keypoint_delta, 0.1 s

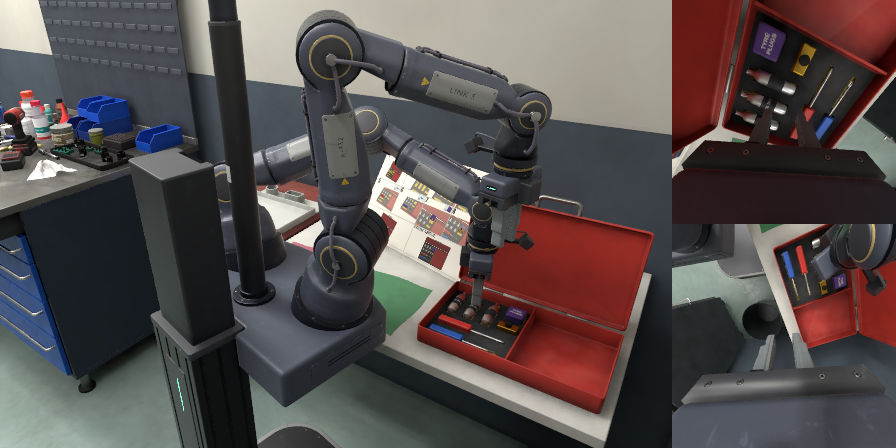R 285 412 767, 0 100 0, 77 -1 63, 24. L 308 653 939, 0 100 0, -30 0 -95, 34. Base. Camera 741, -1 45 89, 100 2 0

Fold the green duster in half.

R500500499 L500500499 B470489547
